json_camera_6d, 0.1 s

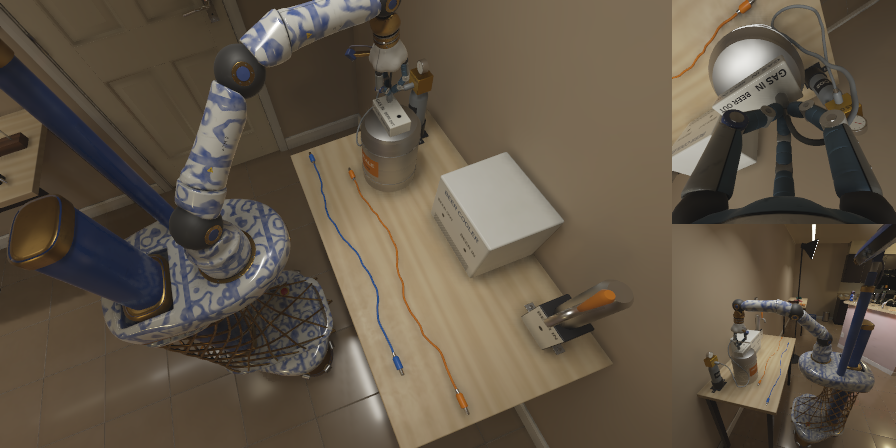R 146 -365 889, 20 37 91, 62 -77 17, 5, tips 0 -10 146, 11 7 147, -8 5 146. Base. Camera 1760, -11 -48 -87
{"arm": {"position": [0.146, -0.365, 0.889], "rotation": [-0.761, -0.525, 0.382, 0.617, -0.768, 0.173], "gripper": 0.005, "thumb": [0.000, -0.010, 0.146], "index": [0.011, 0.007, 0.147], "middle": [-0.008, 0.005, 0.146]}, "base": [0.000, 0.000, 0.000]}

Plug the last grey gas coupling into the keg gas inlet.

{"arm": {"position": [0.147, -0.358, 0.900], "rotation": [-0.760, -0.527, 0.381, 0.618, -0.767, 0.174], "gripper": 0.000, "thumb": [0.000, -0.002, 0.142], "index": [-0.002, -0.001, 0.139], "middle": [0.003, -0.001, 0.139]}, "base": [0.000, 0.000, 0.000]}
